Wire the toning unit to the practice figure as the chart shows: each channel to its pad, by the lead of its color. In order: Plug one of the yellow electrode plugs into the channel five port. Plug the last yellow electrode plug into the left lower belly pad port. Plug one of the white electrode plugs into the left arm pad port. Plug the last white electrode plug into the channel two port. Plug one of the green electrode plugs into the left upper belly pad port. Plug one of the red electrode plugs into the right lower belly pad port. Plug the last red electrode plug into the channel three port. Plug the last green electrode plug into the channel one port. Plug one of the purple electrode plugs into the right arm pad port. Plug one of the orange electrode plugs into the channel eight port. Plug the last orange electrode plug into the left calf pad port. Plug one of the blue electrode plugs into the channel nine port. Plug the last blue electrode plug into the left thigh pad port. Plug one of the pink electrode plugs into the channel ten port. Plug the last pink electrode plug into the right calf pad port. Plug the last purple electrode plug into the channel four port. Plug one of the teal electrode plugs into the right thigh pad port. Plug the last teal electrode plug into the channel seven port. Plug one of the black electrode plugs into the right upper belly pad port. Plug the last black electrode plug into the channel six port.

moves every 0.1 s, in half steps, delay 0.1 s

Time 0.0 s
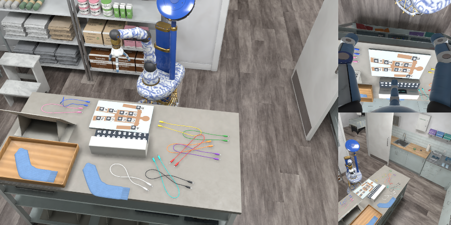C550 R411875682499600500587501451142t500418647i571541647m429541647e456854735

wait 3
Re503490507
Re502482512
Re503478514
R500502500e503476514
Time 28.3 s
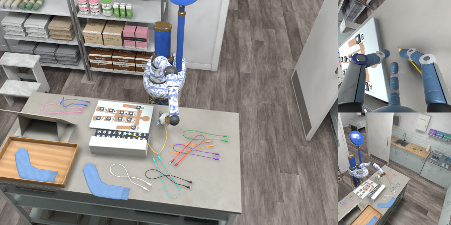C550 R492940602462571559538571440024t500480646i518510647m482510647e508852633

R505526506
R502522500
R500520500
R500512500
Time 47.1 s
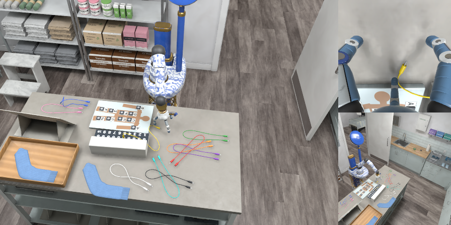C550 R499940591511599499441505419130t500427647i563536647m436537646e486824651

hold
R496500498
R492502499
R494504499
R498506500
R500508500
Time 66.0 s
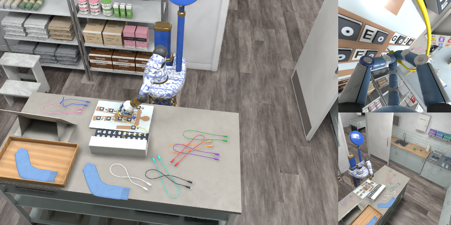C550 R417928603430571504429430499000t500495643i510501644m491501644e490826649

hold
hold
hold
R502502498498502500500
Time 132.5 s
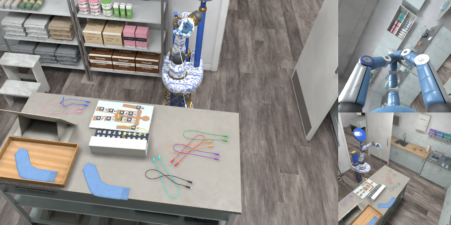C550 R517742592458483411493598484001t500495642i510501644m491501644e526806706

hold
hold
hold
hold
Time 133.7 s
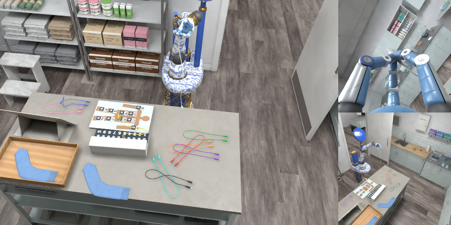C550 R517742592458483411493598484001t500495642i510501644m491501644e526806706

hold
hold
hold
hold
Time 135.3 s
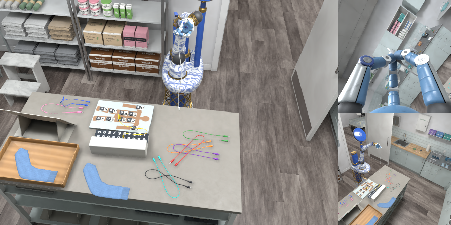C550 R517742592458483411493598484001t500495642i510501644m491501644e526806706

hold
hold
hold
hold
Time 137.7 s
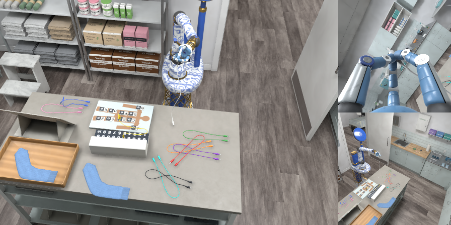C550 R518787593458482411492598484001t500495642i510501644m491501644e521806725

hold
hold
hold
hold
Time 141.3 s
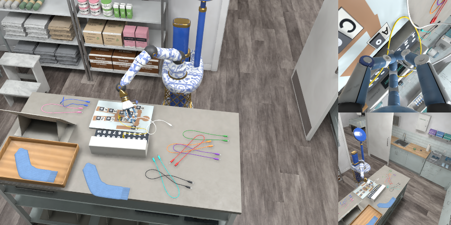C550 R442929586534567434526426438000t500495642i510501644m491501644e471841671

hold
hold
hold
hold
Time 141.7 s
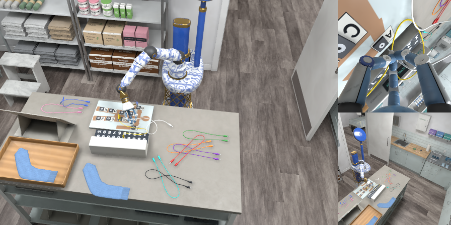C550 R442930586534567434526426438000t500495642i510501644m491501644e471842671

hold
hold
hold
R498500500
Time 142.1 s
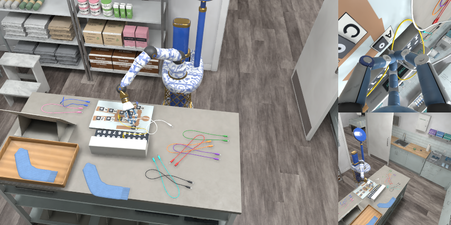C550 R442930586534567434526426438000t500495642i510501644m491501644e471842671

R496504502
R496508504
R496508504
R496506502
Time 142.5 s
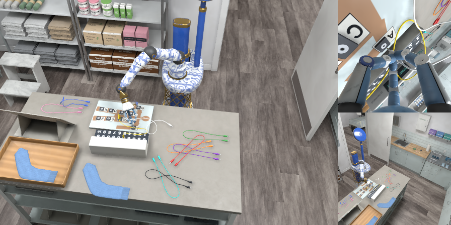C550 R442931586534567434526426438000t500495642i510501644m491501644e470843671

R498506500
R500504500
R500502500
R500502500
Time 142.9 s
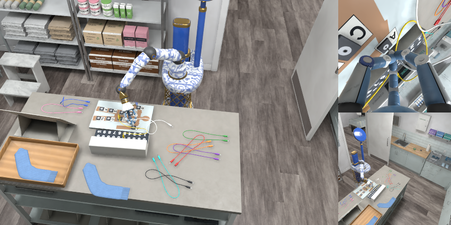C550 R441933587534567434526426438000t500495642i510501644m491501644e470843671

R500502500
R500502500
R500502500500500498500
hold
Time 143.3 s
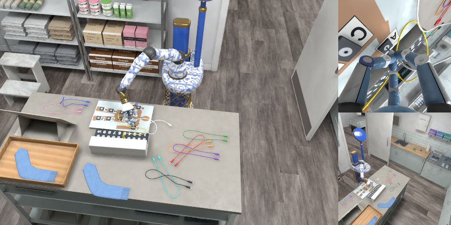C550 R441933586534567434526426438000t500495642i510501644m491501644e469844671

hold
R500502502
hold
R500502500
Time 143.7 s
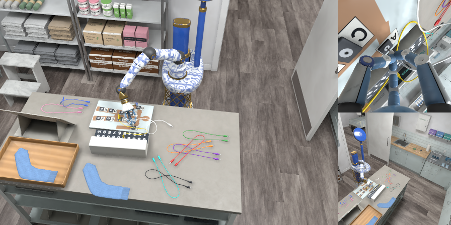C550 R441934587534567434526426438000t500495642i510501644m491501644e469844671

hold
hold
R500502500
hold
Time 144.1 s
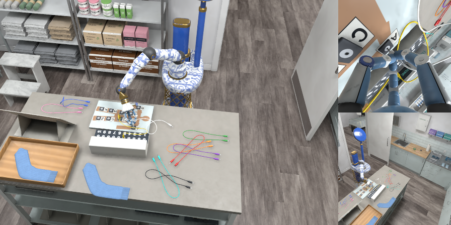C550 R441934587534567434526426438000t500495642i510501644m491501644e469844671

R500502500
hold
R500500500i473490480
hold
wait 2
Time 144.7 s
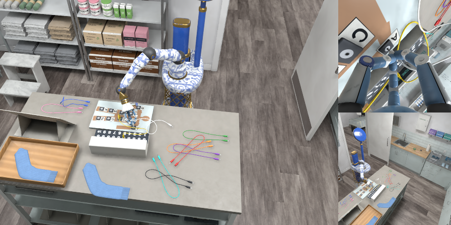C550 R441934587534567434526426438000t500495642i510501644m491501644e469844671

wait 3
R500500498
R500500498500498502500
R500502498
hold
hold
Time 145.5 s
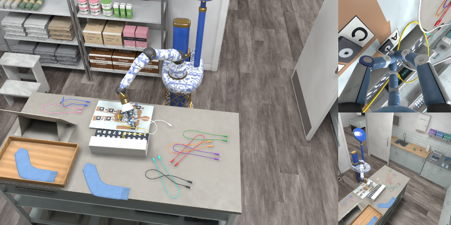C550 R441934586534567434527426438000t500495642i510501644m491501644e469845670

R500504500
hold
R500500500
hold
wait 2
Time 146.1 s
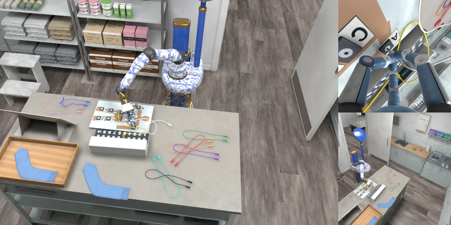C550 R441934586534567434527426438000t500495642i510501644m491501644e469845670

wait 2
Rt500515490i472489478m529488477
R500506502t500516489i471489477m530487476
R500512504i471488476m530487475
R500512502
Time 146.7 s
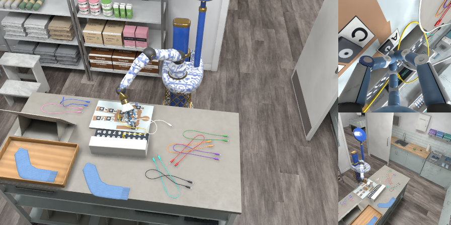C550 R441935586534567434527426438000t500496642i511501644m491502645e469845670

R498512502
R498514500i470489476
R498514500
R498514502
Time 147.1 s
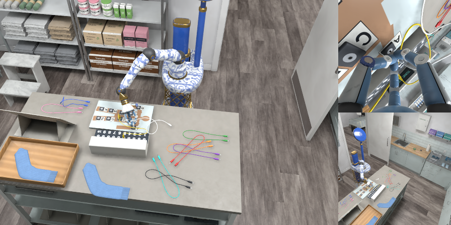C550 R441937587535567434527426439000t500498641i510498643m493505645e468846670

R502510500500500500500i472491478
R502508500t500511492i475492481m524485479
R500498500t500493507i499505504m495501503
hold
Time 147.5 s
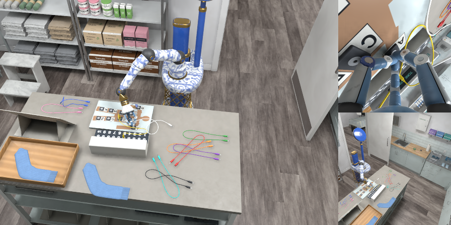C550 R441939587534567434527426438000t500498641i509499643m494505644e467847670

Rt500496505i497504502
Rt500502502i493501500
R500500500i494499500
Rt500509494i486494491m513493492
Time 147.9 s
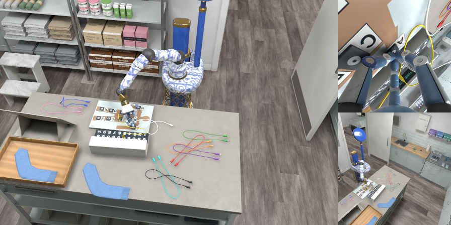C550 R441938587534567434527426438002t500494647i509504648m489506647e468847670

Ri486493490
Rt500504496i490495493m509495495
R500496500t500500498i494498495m506499497
R500492500t500496500i498501498m502501499
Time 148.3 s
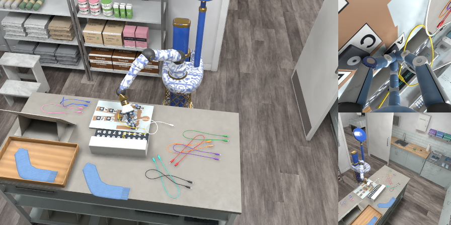C550 R441938587534567434527426438001t500495645i509503647m490504646e468847670

R500486500t500488501i506506500m495505501
R500480500t500487501i509508500m491507501
R500474500t500490501
R500470500i505503501m496503501
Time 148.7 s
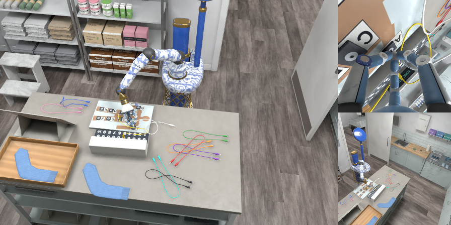C550 R441935587534567434527426438018t500482646i515509646m485508646e469844671

R500470500
R500470500
R500482500i499499500
hold
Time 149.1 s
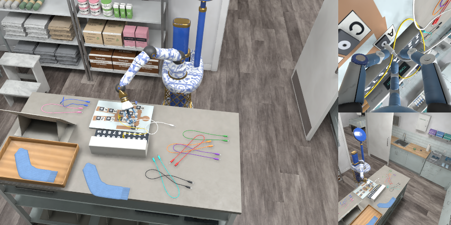C550 R441928587534567434527426438025t500480646i518511647m482510647e470841672

hold
hold
R500498500i499499500m501499500
R500496500t500504498i494497497m506496497
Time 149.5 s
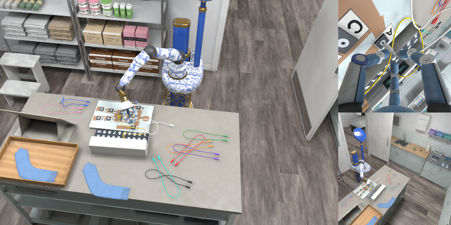C550 R441928587534567434527426438024t500480646i517510647m482510647e470841672

R502504498500498502500t500502500i499500500m501499500
R504514496502496506500t500504499i495497498m506497498
R505518494503496508500t500508497i490494495m510494495
R506518496502496506500t500499501i502501501m498501501
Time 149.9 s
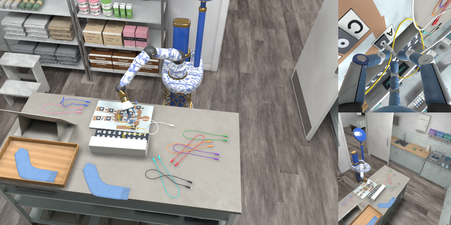C550 R441930586534569436530427438014t500484645i513507645m487507645e471842671

hold
Rm493504503
R500500500t500501501i500500501m501500501
Rt500505500i496498500m504498500
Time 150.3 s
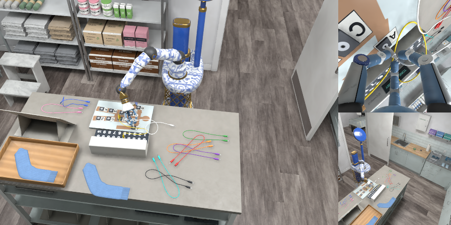C550 R442932586533570437532428438019t500482647i515509646m485509646e471843670

Rt500506500
Rt500506500i496497500m505497500
Rt500505500i496497500
Rt500506500i496497500m504497500
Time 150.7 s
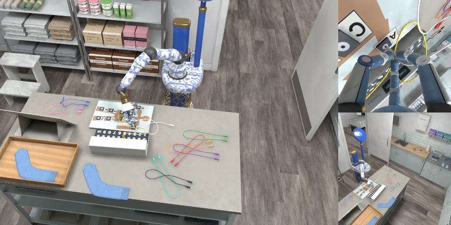C550 R442932586533570437532428438007t500489647i511506647m490506647e471843670

Rt500506500i495498500m505497500
Ri495498500m505497500
Rt500506496i492496495m508496495
Rt500508496i490494495m510494494
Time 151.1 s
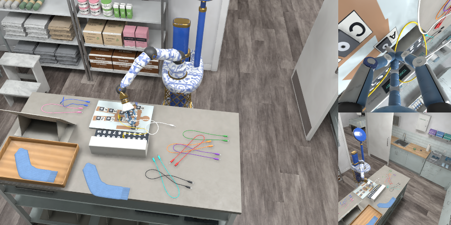C550 R442932586533570437532428438000t500493648i508505648m492504648e471843670

Rt500509496i490494494m510494494
Rt500510496i490494494m510494494
Rt500510495i489493493m512493493
Rt500511494i488492492m513492492
Ri487492492
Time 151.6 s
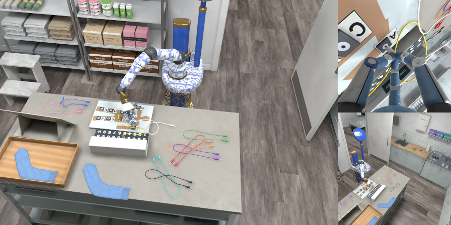C550 R442932586533570437532428438000t500495647i506504647m494504647e471843670

Rt500512494i486491491m515491491
Rt500513493i485491490m516490490
Rt500514492i484490489m517490489
Rt500515491i483489488m518489487
Ri482489487m519489487
Rt500516490i481488486m520488485
Rt500517490i480488485
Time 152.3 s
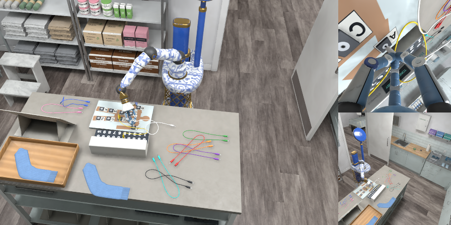C550 R442932586533570437532428438000t500495647i506504647m494504647e471843670

Rt500517489i479487484m522487483
Rt500518489i478487483m522486483
R500504500t500519488i477486482m523486482
R500508500500502502500t500520488i476486482m524485481
R500512502t500520487i475485480m525485480
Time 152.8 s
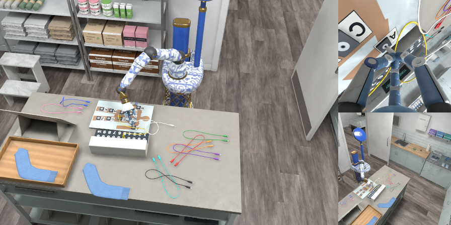C550 R442932586533570436532428438000t500496647i506505647m494505647e471843670

R500516502t500520487i474484479m526484479
R498518502t500521486i474483478m527483477
R498520502t500521486i473481477m528482476
R498524502t500521485i472480475m528480475
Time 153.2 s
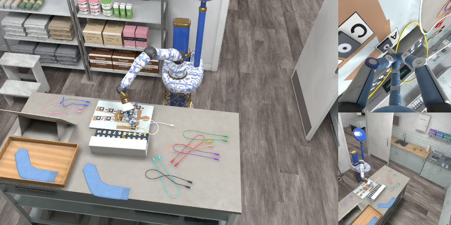C550 R441933586532569435532428439000t500498646i506507647m494507648e470843671

R498526502t500521485i471479474m529479474
R498528504t500521485i470479473m530478473
R498526504t500522484i469478472m531478471
Rt500522483i469478470m532478470
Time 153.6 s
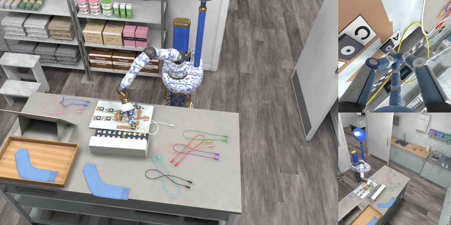C550 R441935587532569435532428439000t500499645i506507647m494507648e469844671

Rt500523483i468478470m533477469
Rt500524482i467477468m533477468
Rt500524481i466477467m534477466
Rt500525481i466476466m535476466
hold
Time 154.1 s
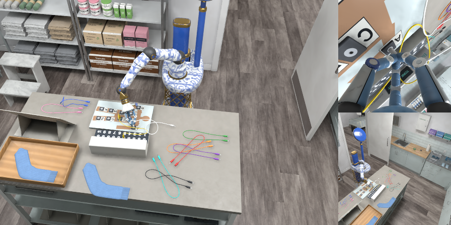C550 R441935587532569435532428439000t500499645i506507647m494507648e469844671

R500508500502500500500t500516487i474481476m527481476
R500502500500500500500t500504496i487489491m513489490
R500498500t500489501i504499499m496499499
R500496502t500495501i501498499m499498499
R498490502t500492501i506502500m495502500
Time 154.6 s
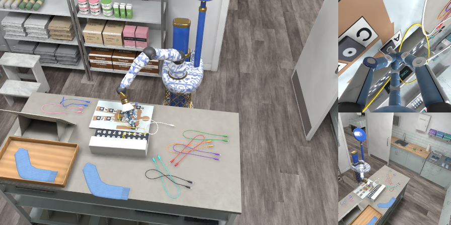C550 R441935587533569435532427439001t500492646i507505646m492505647e469843671

R498484502t500496500i503501500m497501500
R497480508t500492500i507504500m493504500
R493478515t500498500i502501500m498501500
R488468523t500494500i506504500m494504500
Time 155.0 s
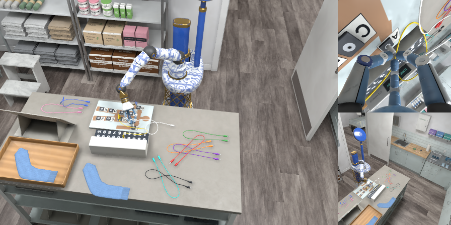C550 R440931589532569435532428439013t500485646i513507646m488507646e470841673

R488454529500500500500
R510442521500502498500
R535434513503506492500
R557446509514520475500
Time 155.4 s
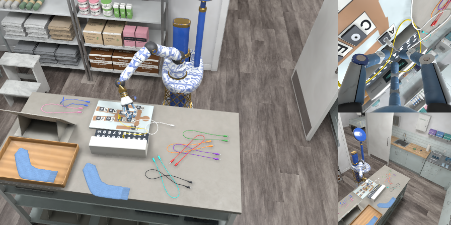C550 R441920594532569435530427438023t500480646i517510646m483510646e475832678

R569464510525532458500
R569482510532538451500
R565494511536540449500
R559502509536538449500
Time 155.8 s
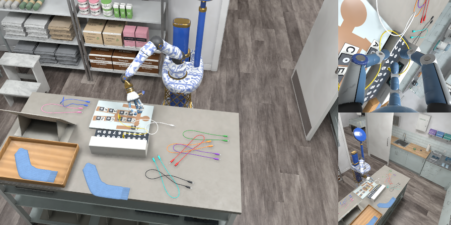C550 R456913596537570439490438422024t500480646i517510646m483510646e484825679

R555504509536538451500
R553506508538540455500e527496486
R551508508540540454500
R551510508541540456500
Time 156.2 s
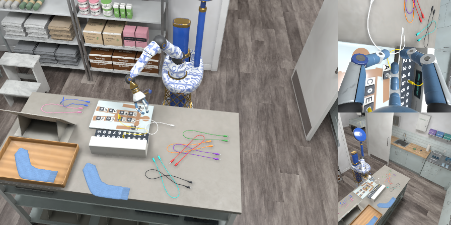C550 R468914598545571446448472419024t500480646i517510646m483510646e490824677

R549512510543540458500
R551512508545540458500
R551514506545540460500
R549516508547538462500
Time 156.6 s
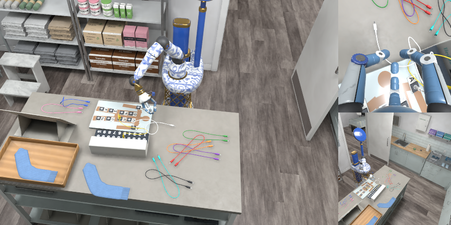C550 R480917600553572454423518439024t500480646i517510646m483510646e494824674

R551516508547538464500
R551520508549538466500
R551526510553538467500
R555532509556536469500
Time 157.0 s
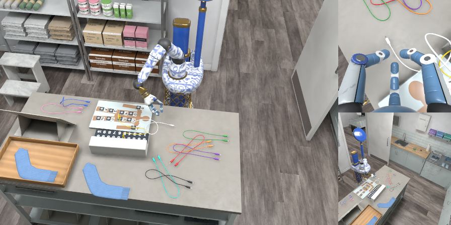C550 R491921602560572464420556478024t500480646i517510646m483510646e497826670

R555536507554534473500
R549540508543526480500
R541536507529516488500
R522522504516508495500
